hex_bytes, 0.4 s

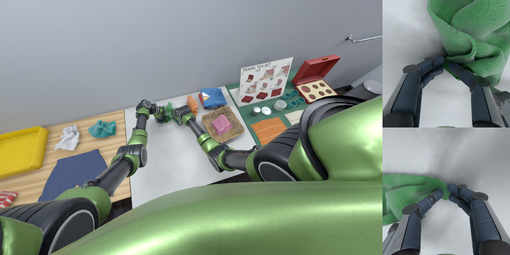R -97 882 475, -1 100 1, 69 2 -73, 9, tips 0 -15 146, 12 11 147, -12 11 147. L -218 884 491, 3 100 1, 90 -3 43, 9, tips 0 13 145, 12 -12 147, -12 -12 147. Base. Camera 1682, 0 90 44, 100 0 0

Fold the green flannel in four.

8007D9808800800800FFF80085B7F780079E7F78007AC7F77FC821800800800800FFF8007C07FF800858803800849802800800800
